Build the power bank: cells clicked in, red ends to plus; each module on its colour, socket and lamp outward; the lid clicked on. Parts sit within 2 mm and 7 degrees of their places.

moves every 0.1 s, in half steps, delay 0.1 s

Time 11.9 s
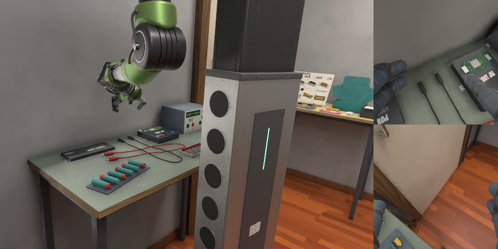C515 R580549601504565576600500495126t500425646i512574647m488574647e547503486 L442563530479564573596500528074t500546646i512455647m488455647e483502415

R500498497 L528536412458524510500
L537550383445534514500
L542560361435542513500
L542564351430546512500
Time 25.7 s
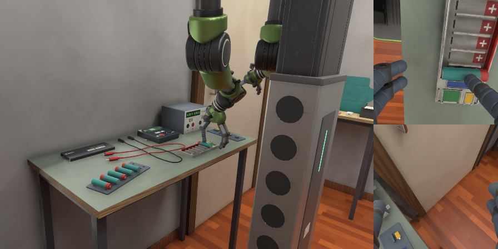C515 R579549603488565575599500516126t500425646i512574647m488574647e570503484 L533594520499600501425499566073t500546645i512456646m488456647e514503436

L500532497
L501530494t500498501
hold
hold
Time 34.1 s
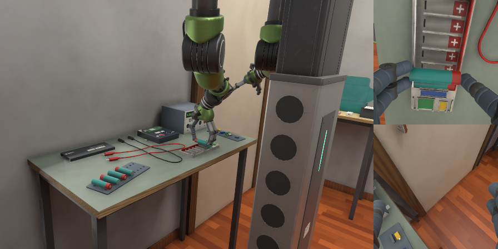C515 R579549603488565575599500516126t500425646i512574647m488574647e570503484 L521592522500600500424500565060t500539645i512462647m488462647e510504434

hold
L500498500
hold
hold
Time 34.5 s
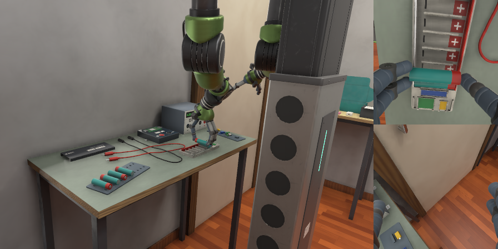C515 R579549603488565575599500516126t500425646i512574647m488574647e570503484 L521592522500600500424500565060t500539645i512462647m488462647e511504435

L500508500500502500500
L500518503
L500526503
L500526500
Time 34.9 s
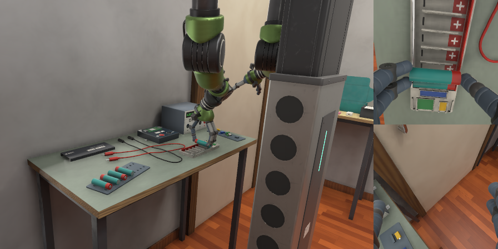C515 R579549603488565575599500516126t500425646i512574647m488574647e570503484 L521594523500600500424500565060t500539645i512462647m488462647e511503435

hold
L502508499
hold
hold
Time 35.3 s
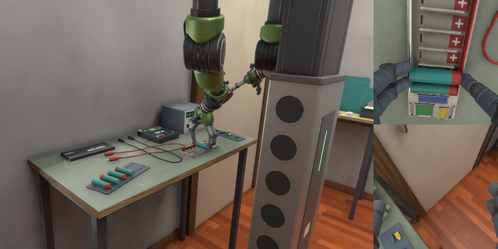C515 R579549603488565575599500516126t500425646i512574647m488574647e570503484 L521596523500600500424500565059t500539645i512462647m488462647e511503437

hold
Lt500493499i500506499m500506499
Lt500498500i500502500m500502500
Lt500501500i500499500m500499500
Lt500502500i500498500m500498500
Lt500503500i500496500m500496500
Lt500504500i500495500m500495500
Lt500504500
hold
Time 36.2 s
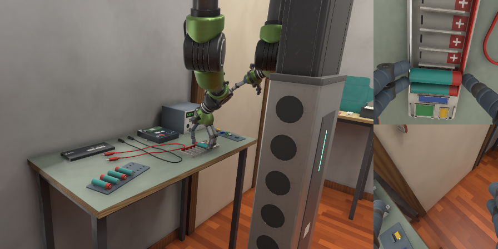C515 R579549603488565575599500516126t500425646i512574647m488574647e570503484 L521597523500600500424500565066t500542645i512459647m488459647e511503437

L500496497
L503480495
L511464488
L529464472
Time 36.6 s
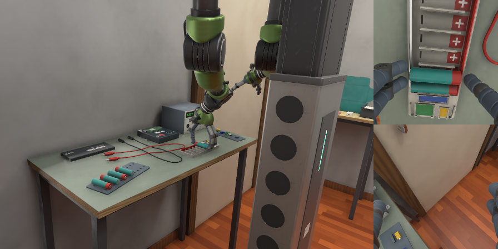C515 R579549603488565575599500516126t500425646i512574647m488574647e570503484 L521596523500600500424500565071t500545645i512457647m488456647e511503437

L546476458
L548498454
L540514463
L522526477
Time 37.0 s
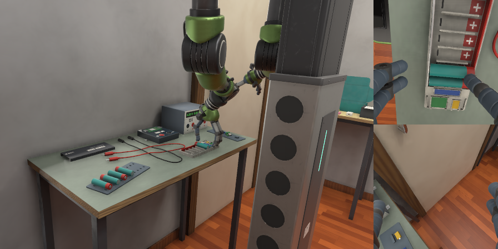C515 R579549603488565575599500516126t500425646i512574647m488574647e570503484 L527592518500600500424500565071t500545645i512457647m488456647e511504432

L511530488
L505534493
L503536495t500497500
L501532494t500497501
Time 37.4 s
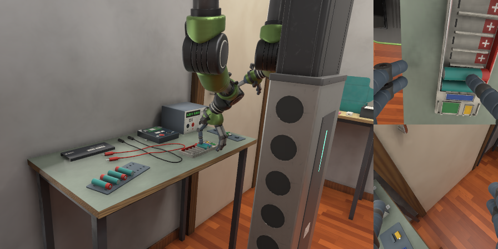C515 R579549603488565575599500516126t500425646i512574647m488574647e570503484 L529595516499600501424499565074t500547645i512457647m488456647e512504432

L501528494496502495500
Lt500496502
hold
Lt500495502
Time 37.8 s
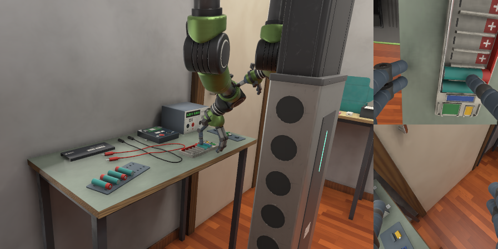C515 R579549602488564576599500516126t500425646i512574647m488574647e570503484 L530596516497600503424495565074t500548644i512457647m488456647e512504432

Lt500494502
L498522494t500495503i500498500m500499500
L495498494
L488476489492502491500
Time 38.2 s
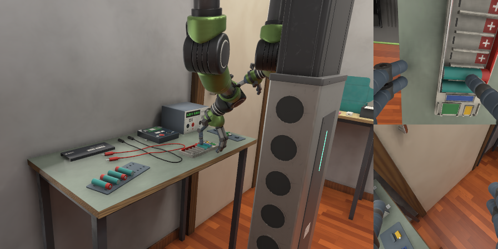C515 R579549602488564576599500516126t500425646i512574647m488574647e570503484 L530596516496600504424494565073t500547645i512456647m488456647e512504432

L457466473498498491500
L425464455509494492500
L396472437522492495500t500501499
L380484424534490498500t500503498
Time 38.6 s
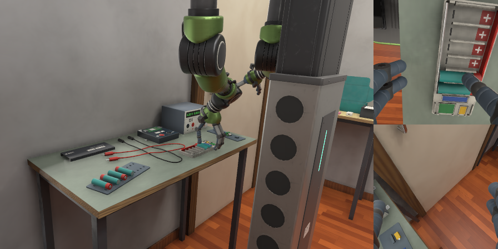C515 R579550603488565575599500516126t500425646i512574647m488574647e570504484 L525592513499600503424497565070t500543647i512455647m488456647e508505425

L367490414542490502500
L361492407545488508500
L357494399536488512500
L359494395521486514500t500501500
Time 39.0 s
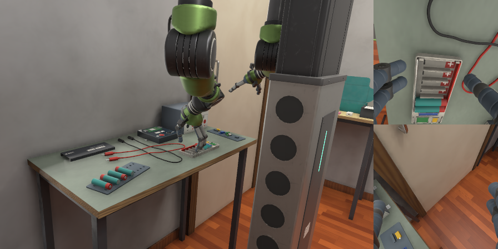C515 R579549603488565575599500516126t500425646i512574647m488574647e570503484 L508590503500598520421488560073t500545646i512455647m488456647e501504401

L365496396499486511500
L371498393481486508500
L377498391466486499500
L379500387459486494500
